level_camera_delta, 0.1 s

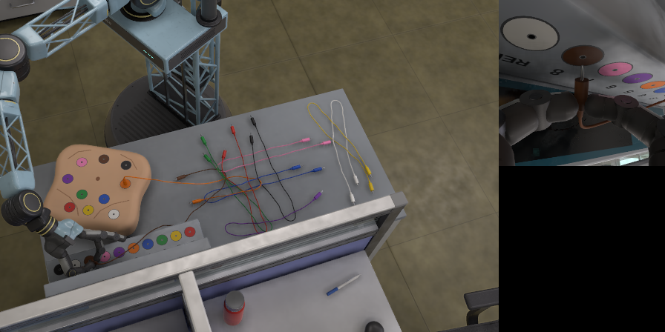R -349 1679 570, 63 71 -31, 51 -9 85, 4, tips 0 -15 157, 30 101 175, 0 12 160, -30 99 175. Base. Camera 1811, 5 88 48, 100 -6 0

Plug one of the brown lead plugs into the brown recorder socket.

R496507503500500500496t500510495i500506495m500482489r500500500 B500500500
